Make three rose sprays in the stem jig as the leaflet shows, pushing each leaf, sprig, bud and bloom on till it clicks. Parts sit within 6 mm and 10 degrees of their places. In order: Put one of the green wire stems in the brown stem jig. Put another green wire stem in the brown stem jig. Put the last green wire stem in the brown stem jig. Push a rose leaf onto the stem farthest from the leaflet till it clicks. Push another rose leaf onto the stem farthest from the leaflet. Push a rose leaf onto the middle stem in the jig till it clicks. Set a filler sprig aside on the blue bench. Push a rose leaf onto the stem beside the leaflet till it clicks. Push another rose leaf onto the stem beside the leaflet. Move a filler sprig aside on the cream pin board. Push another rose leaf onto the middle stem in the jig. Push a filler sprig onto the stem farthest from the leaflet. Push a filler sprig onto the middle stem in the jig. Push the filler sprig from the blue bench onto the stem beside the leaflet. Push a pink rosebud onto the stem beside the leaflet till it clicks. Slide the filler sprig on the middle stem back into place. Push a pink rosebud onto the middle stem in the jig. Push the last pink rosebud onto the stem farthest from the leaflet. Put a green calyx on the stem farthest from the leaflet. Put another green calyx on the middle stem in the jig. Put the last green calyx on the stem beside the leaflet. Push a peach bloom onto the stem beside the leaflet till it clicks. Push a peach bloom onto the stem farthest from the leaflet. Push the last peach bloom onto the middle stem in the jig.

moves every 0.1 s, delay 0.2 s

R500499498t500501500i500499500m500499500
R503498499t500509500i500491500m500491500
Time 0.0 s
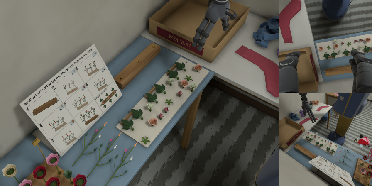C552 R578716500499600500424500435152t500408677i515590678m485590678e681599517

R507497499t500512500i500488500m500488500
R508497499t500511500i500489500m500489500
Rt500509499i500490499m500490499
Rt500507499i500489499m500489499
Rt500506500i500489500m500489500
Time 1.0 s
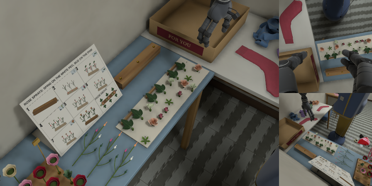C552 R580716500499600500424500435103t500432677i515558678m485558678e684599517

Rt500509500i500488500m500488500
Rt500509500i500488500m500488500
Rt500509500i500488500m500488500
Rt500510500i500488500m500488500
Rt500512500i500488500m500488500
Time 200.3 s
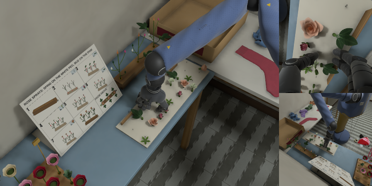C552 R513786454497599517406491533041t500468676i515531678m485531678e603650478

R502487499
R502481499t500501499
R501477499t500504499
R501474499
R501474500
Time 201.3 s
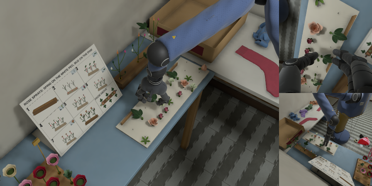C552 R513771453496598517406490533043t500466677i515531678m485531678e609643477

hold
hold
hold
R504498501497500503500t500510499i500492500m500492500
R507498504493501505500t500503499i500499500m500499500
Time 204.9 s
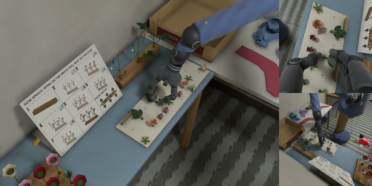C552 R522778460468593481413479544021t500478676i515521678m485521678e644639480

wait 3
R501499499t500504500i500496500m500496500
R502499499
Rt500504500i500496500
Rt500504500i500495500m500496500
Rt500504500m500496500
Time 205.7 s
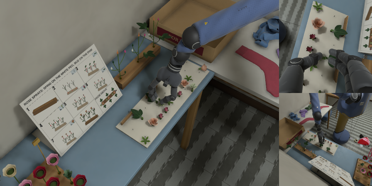C552 R522778461468593481413479544014t500481676i515518678m485518678e644639480

Rt500504500i500496500
Rt500504500i500495500m500496500
Rt500504500m500496500
Rt500504500i500495500m500496500
Rt500499500i500495500m500501500
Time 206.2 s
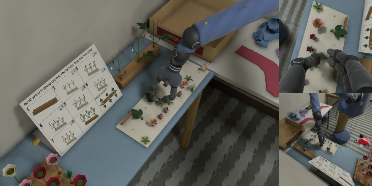C552 R522778460468593481413479544003t500487676i515511678m485513678e644639480

Rt500502499i500499499m500498499
hold
Rt500504499i500500499m500496499
Rt500503499
R501497499
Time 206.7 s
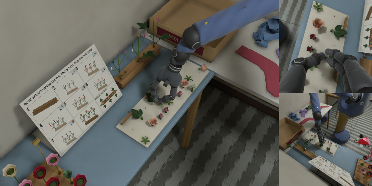C552 R522778460468593481413479544001t500488676i515508677m485513678e644639480

R501495499
R500492499
R500489499
R500485499
R501481499
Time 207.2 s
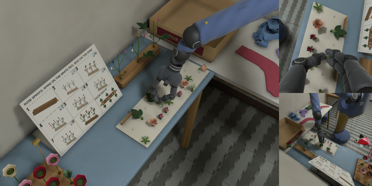C552 R522776460468593481413479544000t500488676i515508677m485513678e645638479

R501478499
R501477499
R501482499
R500487499
R500493500
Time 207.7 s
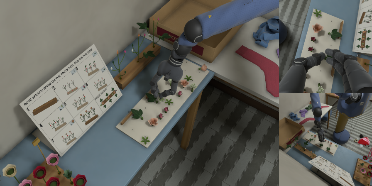C552 R522766460468593481413479544000t500488676i515508677m485513678e649634478

hold
hold
hold
hold
R496499494500498500500
R490499489500495500500
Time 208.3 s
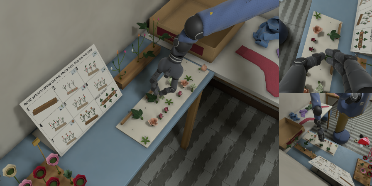C552 R522764461468593481413479544000t500488676i515508677m485513678e649634477

R482500481500491500500
R476501475500488500500
R473501472500487500500
R473501472500486500500
R473501472500486500500
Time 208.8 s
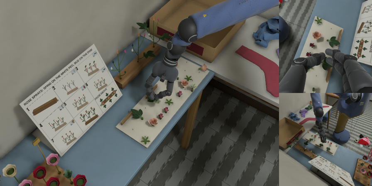C552 R513765450472593476407479529000t500488676i515508677m485513678e637637479

R473501471500486500500
R473501471500486501500
R473500471500487501500
R473500472500487500500
R473500472500487500500
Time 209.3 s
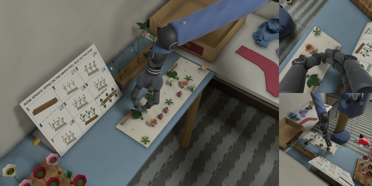C552 R498766435479593469402479505000t500488676i515508677m485513678e619646480

R473501471500486500500
R474501471500486500500
R474501472500487500500
R474501472500487500500
R476501474500488500500
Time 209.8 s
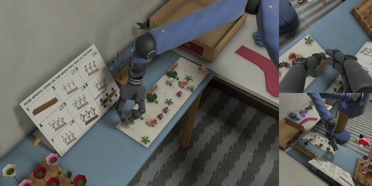C552 R486767422486593465404479483000t500488676i515508677m485513678e599661480

R479501476500489500500
R483500481500491500500
R490500487501494500500
R495500492501496500500
R497499494
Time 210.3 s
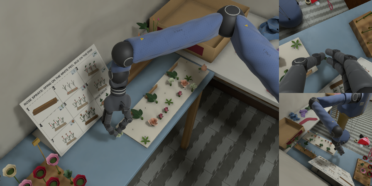C552 R474768410493592463409479465000t500488676i515508677m485513678e583685476

R497499495500498500500
R496500494500498500500
R496500494500498500500
R496500494500497500500e490511495
R497499495e491507495
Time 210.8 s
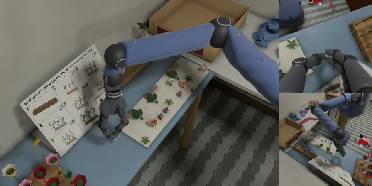C552 R472769407495593463411479460000t500488676i515508677m485513678e578694474

R497501495501498501500e491506496
R498507495501498500500e493505496
R499510497e495505497
R500511498
R502512499
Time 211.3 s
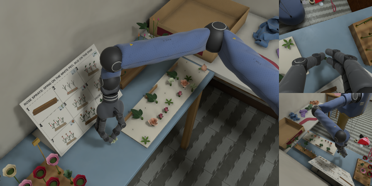C552 R470772405497593463412480457000t500488676i515508677m485513678e575695472

R502511500500500501500
R502509500
R502507500
R501503499
R501500499
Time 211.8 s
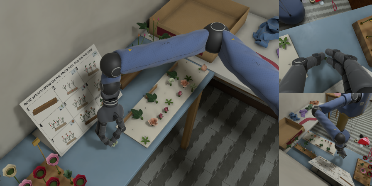C552 R470778405496593463412479457000t500488676i515508677m485513678e576696472

hold
hold
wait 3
R502498500
hold
hold
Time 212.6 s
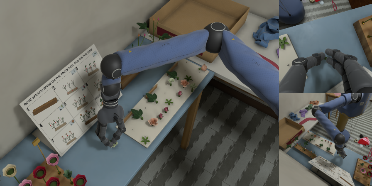C552 R470779405496593463412479457000t500488676i515508677m485513678e576696473

R502498499
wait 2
R501498498502500500500
R501499496503500500500
R500499495504500499500
R501499496504500499500
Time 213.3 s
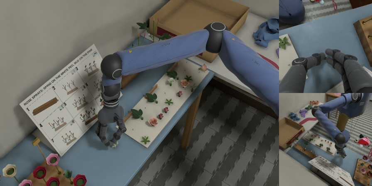C552 R470779404496594465412480456000t500488676i515508677m485513678e575696472

R501499496504500500500
R501499496504499500500e491504495
R501498496504499499500e491499495
R500498496504500499500e493495496
R501499496504500500500e494495497
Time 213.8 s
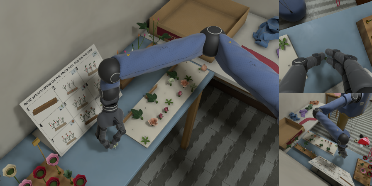C552 R470779403497596471412484454000t500488676i515508677m485513678e572698470

R501498496504500500500e492496496
R501498496504500499500e493494496
R501499496503500499500e493494496
R501498496503500500500e493494497
R501498496504500500500e493492497
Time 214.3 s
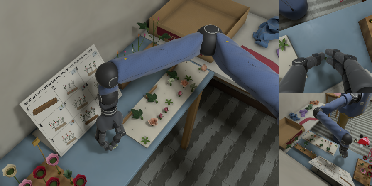C552 R470780401498597478412488454000t500488676i515508677m485513678e568695468

R501499495504500500500e492493496
R500499494504500499500e490493494
R500499494504500499500e490492494
R500499495504500500500e491492495
R501499495505500500500
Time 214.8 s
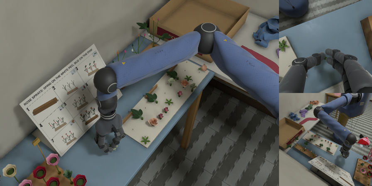C552 R470780399499599483412491453000t500488676i515508677m485513678e564691466

R502500493506500499500
R500500491507500499500
R499499490507500500500
R500499491507500500500
R501501491506500499500e484481487
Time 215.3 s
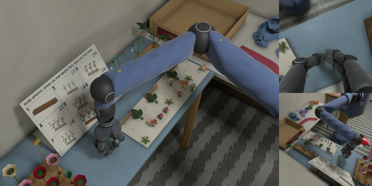C552 R469781396499600494412496453000t500488676i515508677m485513678e558686462

R500501492505500499500e485484488
R500502491505500499500e485489488
R500502491504500500500e487492489
R501503491503500500500e489495491
R501503492503500500500e490493491
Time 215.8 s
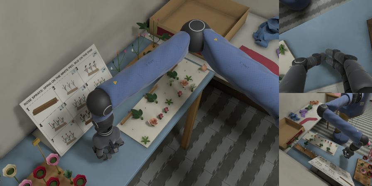C552 R469783392500600503412502452000t500489676i515508677m485513678e551679456

R501504492e491494492
R500504493e493496493
R500504494e495499496
R501505494
R501505495
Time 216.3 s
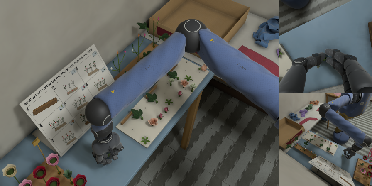C552 R469786388501600506412503453000t500489676i515508677m485513678e547677452

R501506496
R500504497
R501502497
hold
hold
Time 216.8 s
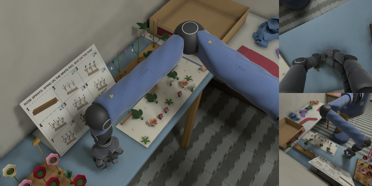C552 R468789386501600505412503453000t500489676i515508677m485513678e546677451

hold
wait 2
Rt500501500m500497499
Rt500501500m500499500
Rt500499500i500501500m500501500
Rt500497500i500503500m500503500
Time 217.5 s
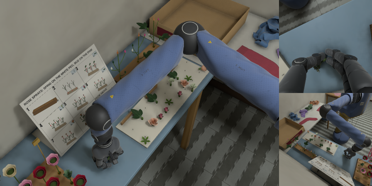C552 R468789386500600505412503452000t500488676i515508677m485513678e546677451

Rt500496500i500504500m500504500
Rt500494500i500507500m500506500
Rt500489500i500513501m500510500
Rt500490500i500512501m500508500
Ri500509501
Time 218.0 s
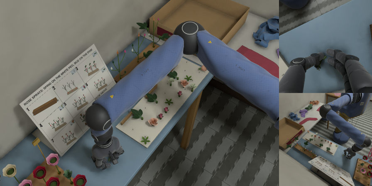C552 R468789386500600505412503452013t500481676i515515677m485519678e546677451

Ri500506501
hold
Ri500504501
Ri500504501
Ri500504501
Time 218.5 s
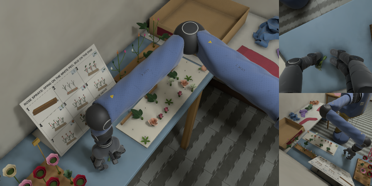C552 R469789386500600505412503452027t500475676i515523678m485525678e546677451

Ri500504501
R500498498
R500498495
R500497491i500503501
R501495490
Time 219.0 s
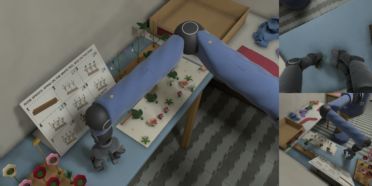C552 R468789385500600505412503452028t500475676i515526678m485525678e546677451

R500492491i500500501e495495495
R500488492i500498499e496489495
R501482494i500497499e497486495
R501478495e499488497
R501476496e499490497
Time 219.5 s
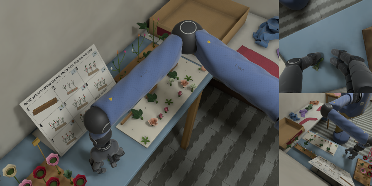C552 R468784381500600505412503452028t500474676i515526678m485525678e544673449

R501478497e499489497
R500483498e499489497
R501489498e498493497
R501494499e498498498
Re499499499
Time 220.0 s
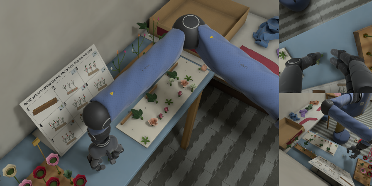C552 R468775380500600505412503452028t500474676i515525678m485525678e544667448

hold
hold
hold
R503492499
R504484498
